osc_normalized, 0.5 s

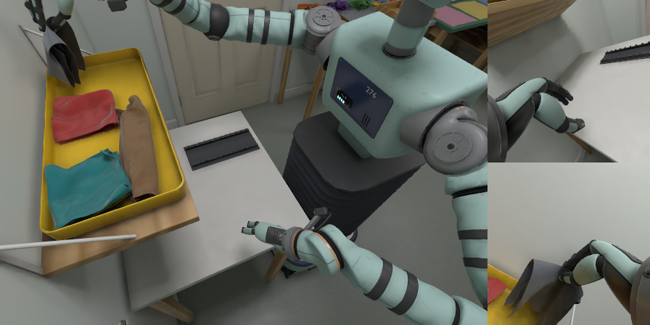R 727 -270 476, 59 -2 -81, 79 -16 59, 0, tips 12 30 105, 18 41 105, 5 42 105. L 435 153 112, -4 -35 -94, -81 56 -17, 40, tips 13 -13 104, 18 -65 105, 3 -66 105. Base. Camera 583 335 709, -26 -53 -80, -91 41 3

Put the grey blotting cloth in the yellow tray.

[0.103, 0.003, -0.061, 0.041, -0.042, 0.004, 1.00, 0.000, 0.000, 0.000, 0.000, 0.000, 0.000, 0.000, 0.000, 0.000, 0.000, 0.000, 0.000, 0.000, 0.000, 0.000, 0.00, 0.000, 0.000, 0.000, 0.000, 0.000, 0.000, 0.000, 0.000, 0.000, 0.000, 0.000, 0.000]
